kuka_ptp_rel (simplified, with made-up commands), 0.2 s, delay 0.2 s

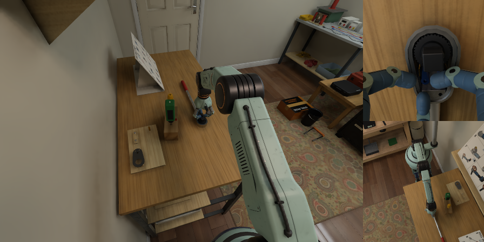R joints 8 57 60 -2 56 -62, 641 -100 25, 1 -5 -100, 56 83 -3, 21, tips 0 -18 133, 16 9 132, -16 9 132. Torso joints 302. Base. Head -16 48. Camera 46 189 702, 64 -18 -74, -27 -96 0

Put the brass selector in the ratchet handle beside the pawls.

PTP_REL {A1 0.20, A2 -1.09, A3 0.40, A4 0.64, A5 0.58, A6 -0.56}
GRIP(21.0)
SET_index({index_x 0.6, index_y 1.0, index_z -0.2})
